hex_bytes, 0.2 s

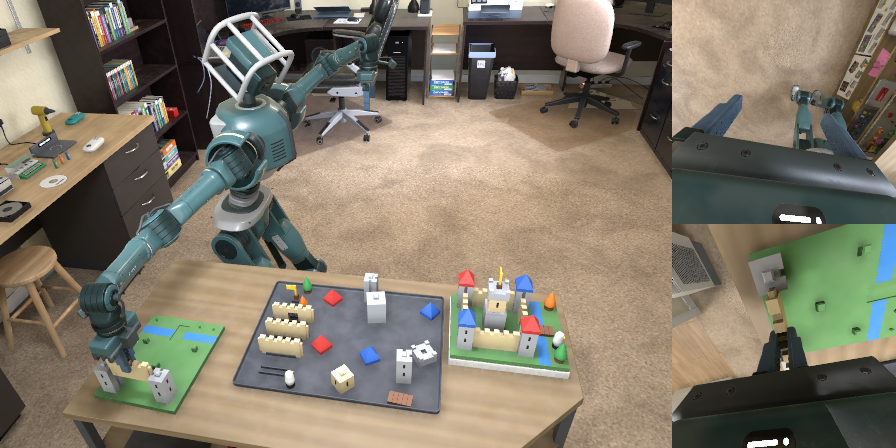R -528 891 759, 0 100 0, 25 0 97, 11. L 90 691 1806, 0 100 0, -23 0 -97, 110. Base. Camera 1006, -3 57 82, 100 5 0

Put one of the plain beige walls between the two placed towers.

800801916800800800FF9800800800800800800000800800800
